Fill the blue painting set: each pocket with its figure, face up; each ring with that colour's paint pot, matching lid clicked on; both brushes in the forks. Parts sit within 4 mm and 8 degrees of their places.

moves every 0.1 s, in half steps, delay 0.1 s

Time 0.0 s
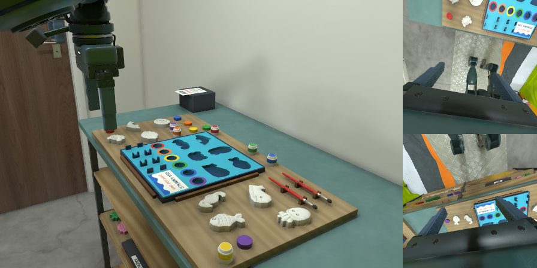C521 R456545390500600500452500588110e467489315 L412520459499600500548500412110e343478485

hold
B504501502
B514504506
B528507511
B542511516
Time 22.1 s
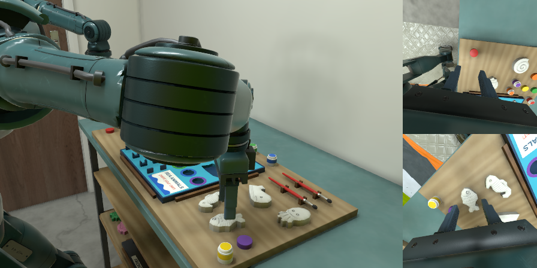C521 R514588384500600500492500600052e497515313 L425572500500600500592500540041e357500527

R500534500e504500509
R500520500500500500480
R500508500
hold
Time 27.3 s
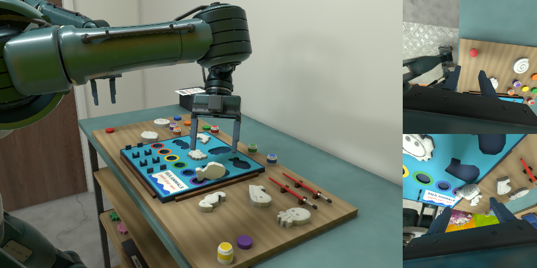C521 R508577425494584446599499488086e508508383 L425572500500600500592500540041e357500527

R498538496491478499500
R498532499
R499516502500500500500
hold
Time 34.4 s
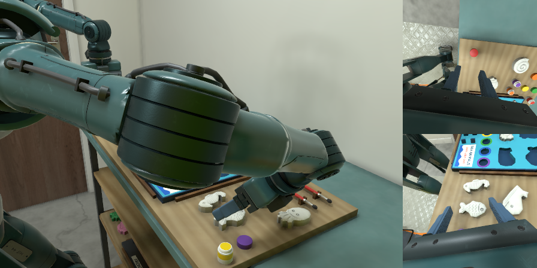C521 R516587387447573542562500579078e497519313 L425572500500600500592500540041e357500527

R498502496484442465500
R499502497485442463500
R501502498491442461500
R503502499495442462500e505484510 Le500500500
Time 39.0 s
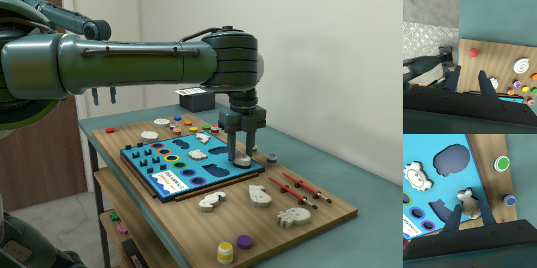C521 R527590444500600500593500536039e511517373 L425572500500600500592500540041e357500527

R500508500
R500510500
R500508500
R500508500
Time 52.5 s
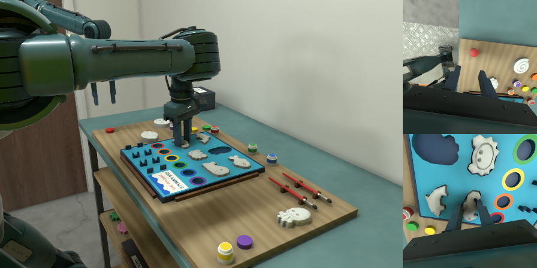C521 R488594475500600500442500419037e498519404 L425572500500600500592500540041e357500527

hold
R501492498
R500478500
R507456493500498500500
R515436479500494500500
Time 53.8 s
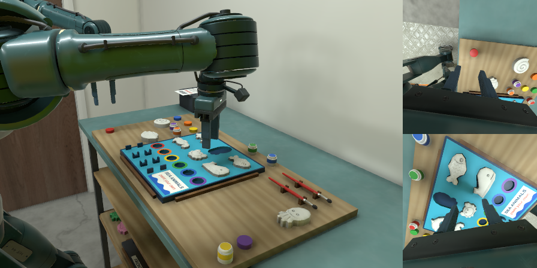C521 R509581445500600501467501406054e511511371 L425572500500600500592500540041e357500527

R570502402498474499500e501494411
R572500401500472500500
R572500401500472500500
R572500401500474500500
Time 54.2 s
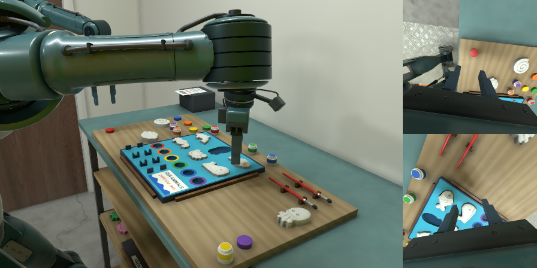C521 R524581424500600500486500401054e511511351 L425572500500600500592500540041e357500527

R570500402498474499500
R571500400498474499500
R568504405500474500500
R563510412500476500500
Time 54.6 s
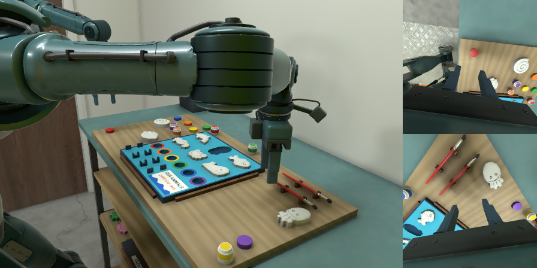C521 R539581403500600500505500400054e508513336 L425572500500600500592500540041e357500527

R547516435498482499500e491504476
R525526466498490499500e497500493
R509524489e500502500
R501512498
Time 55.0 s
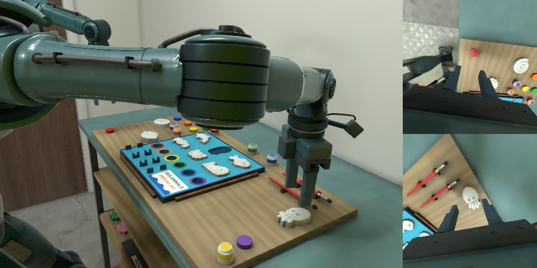C521 R549585389500600500518500402054e506514330 L425572500500600500592500540041e357500527

R500502500
hold
hold
R500510500
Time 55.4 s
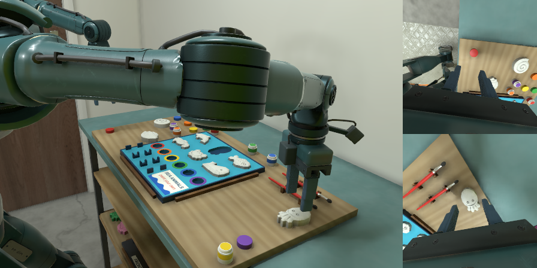C521 R549586389500600500518500402054e506514330 L425572500500600500592500540041e357500527

R500520500
R501534498
R503542499
R502536501
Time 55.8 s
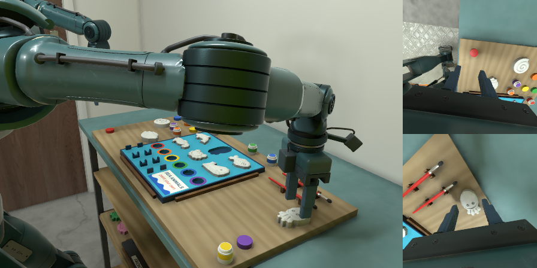C521 R549592389500600500518500402054e507516331 L425572500500600500592500540041e357500527

R500520500
R500508500
hold
hold
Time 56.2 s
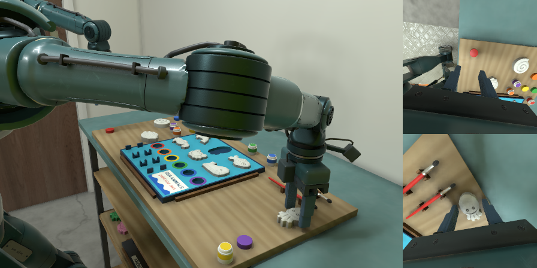C521 R549596389500600500518500402054e507517332 L425572500500600500592500540041e357500527

R500500500500500500479
hold
hold
hold
hold
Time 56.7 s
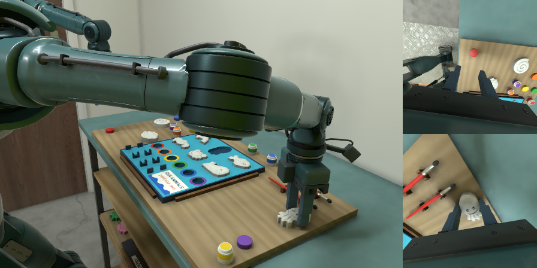C521 R549596389500600500518500402041e507518332 L425572500500600500592500540041e357500527

hold
R500498500
R500486500500500500490
R499470502
R496444510
R492428521
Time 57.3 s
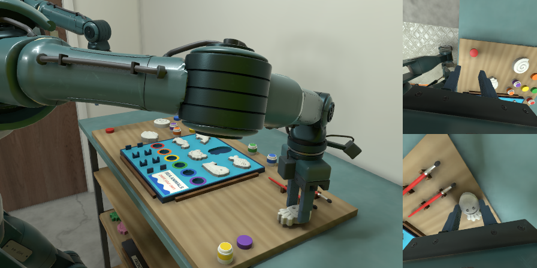C521 R549593389500600500518500402040e507517331 L425572500500600500592500540041e357500527

R476442554500496500500
R461470586500494500500
R452490604499492502500e521490569
R453498607499494502500e518490574
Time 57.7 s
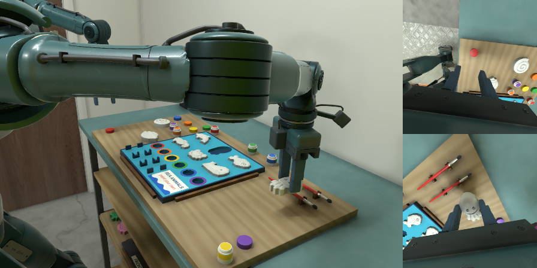C521 R545582400500600500520500402040e508513335 L425572500500600500592500540041e357500527

R453500607500494500500e515492582
R453500607500492500500
R453498607502492501500
R453500607502494501500
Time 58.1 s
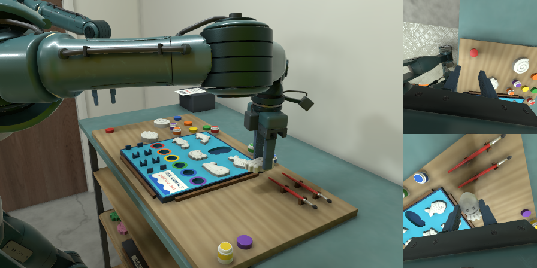C521 R535581422500600499526499403040e512512353 L425572500499600500592501540041e357501527

R453502607501494498500
R453500607501492498500
R453500607500492500500
R454504606500494500500
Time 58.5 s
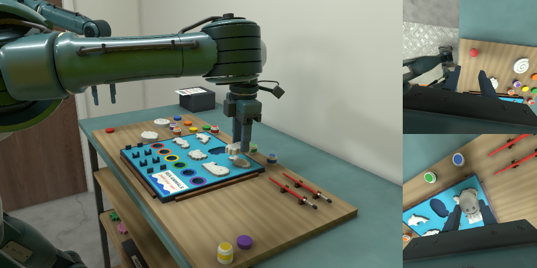C521 R525581445500600499530500405040e511513372 L425572500500600500592500540041e357500527

R459522590500494500500
R470538568503494499500
R483542539
R494534513
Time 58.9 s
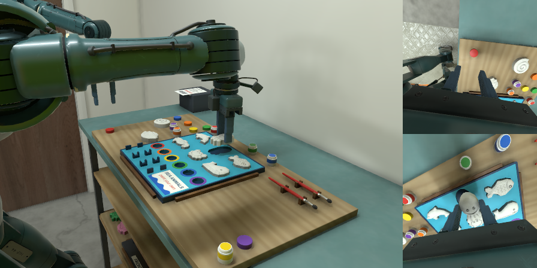C521 R516586464500600499535499406040e505517391 L425572500500600500592500540041e357500527

R499518502
R500506500
hold
hold
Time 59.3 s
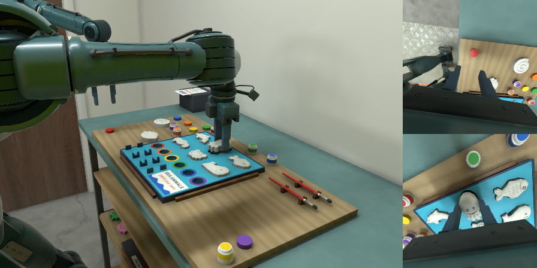C521 R516590465500600500535500406040e504519393 L425572500500600500592500540041e357500527

R501502498
R501506498
R503508499
R502510501
R499510502
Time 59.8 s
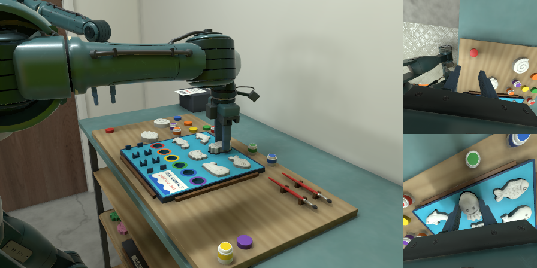C521 R516591465500600500535500406040e504520393 L425572500500600500592500540041e357501527

R498510499
R500510500
R500510500
R500506500
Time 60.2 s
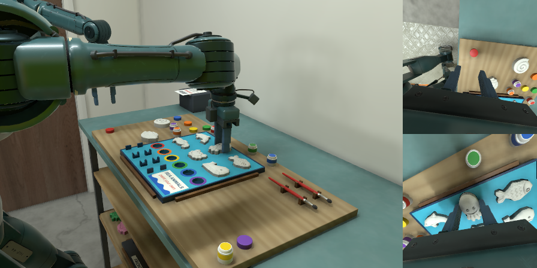C521 R516593465500600500535500406040e504521393 L425572500500600500592500540041e357501527

hold
hold
R500502500500500500510
R500502500500500500508
hold
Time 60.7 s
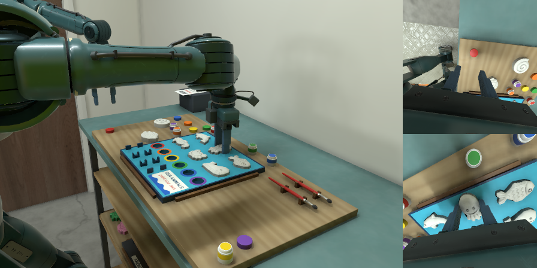C521 R516594465500600500535500406040e504521393 L425572500500600500592500540041e357500527

hold
R500494500
R500482500
R507460497
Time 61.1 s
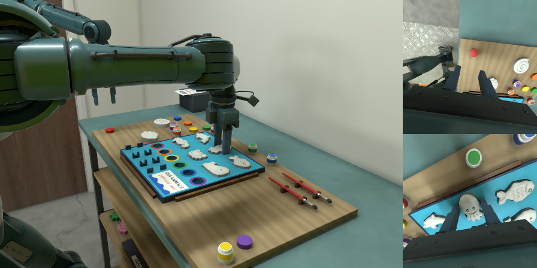C521 R516594465500600500535500406048e504521393 L425572500500600500592500540041e357501527

R514438492
R538438481500500500487
R572460467
R595484455
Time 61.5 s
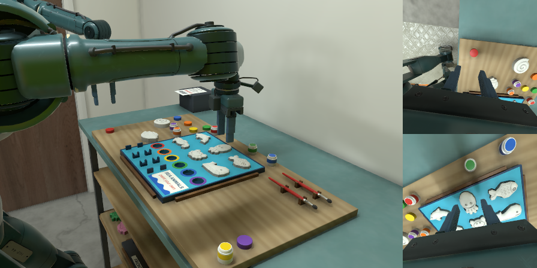C521 R519583463500600500535500406048e506516391 L425572500500600500592500540041e357500527

R603498451
R597504454
R587512457
R563518470
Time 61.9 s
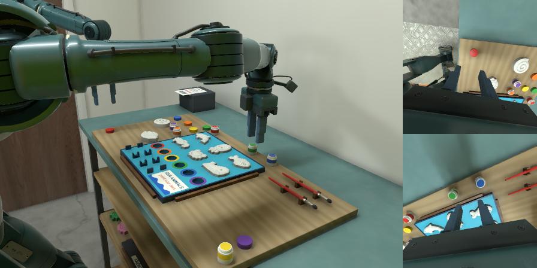C521 R540581454499600500535500406035e507517387 L425572500500600500592500540041e357501527

R533526485
R511522497
hold
hold
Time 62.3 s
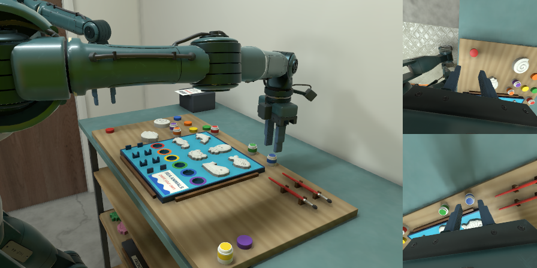C521 R549586450499600500535500406035e506520388 L425572500500600500592500540041e357501527

R500500500
hold
R500506500
R500514500
R500526500
